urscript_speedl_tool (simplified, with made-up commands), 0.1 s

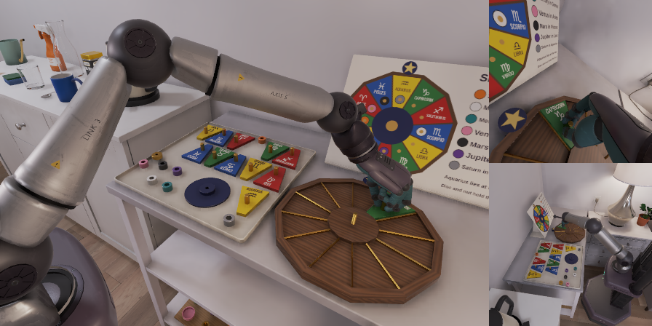R 289 419 470, 8 100 5, 88 -5 -47, 4, tips 15 37 124, 24 55 126, 6 58 125, -10 41 60, -22 40 54. Base. Camera 462, -1 55 84, 100 3 0

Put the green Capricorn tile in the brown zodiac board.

speedl(in_tool([0.004, 0.004, -0.010, 0.00, 0.00, 0.00]), a=5)
rq_move(234)
set_thumb([-0.001, -0.026, 0.002])
set_index([0.000, 0.018, 0.002])
set_middle([0.000, 0.018, 0.002])
set_ring([0.000, 0.000, 0.000])
set_little([0.000, 0.000, 0.000])
set_base([0.000, 0.000, 0.00])
